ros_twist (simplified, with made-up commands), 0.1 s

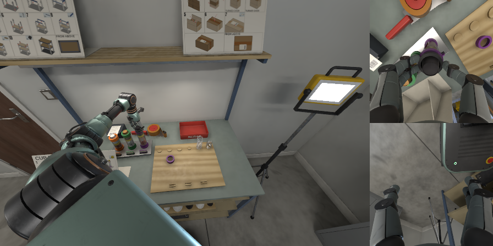R 74 -278 625, 14 -4 -99, 5 100 -4, 126, tips 0 -75 146, 12 74 147, -12 74 147. L 421 653 1071, 0 0 -100, 0 -100 0, 43, tips 0 30 145, 12 -30 146, -12 -31 147. Base. Head 35 43. Camera 119 50 1682, 60 42 -69, 57 -82 0

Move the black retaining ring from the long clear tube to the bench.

right_twist: {linear: {x: 0.000, y: 0.000, z: 0.000}, angular: {x: 0.00, y: 0.00, z: 0.00}}
right_gripper: {position: 0.126}
right_thumb: {thumb_x: 0.000, thumb_y: 0.000, thumb_z: 0.000}
right_index: {index_x: 0.000, index_y: 0.000, index_z: 0.000}
right_middle: {middle_x: 0.000, middle_y: 0.000, middle_z: 0.000}
left_twist: {linear: {x: 0.000, y: 0.000, z: 0.000}, angular: {x: 0.00, y: 0.00, z: 0.00}}
left_gripper: {position: 0.028}
left_thumb: {thumb_x: 0.000, thumb_y: 0.000, thumb_z: 0.000}
left_index: {index_x: 0.000, index_y: 0.000, index_z: 0.000}
left_middle: {middle_x: 0.000, middle_y: 0.000, middle_z: 0.000}
cmd_vel: {linear: {x: 0.000, y: 0.000}, angular: {z: 0.00}}
head: {pan: 0.00, tilt: 0.00}
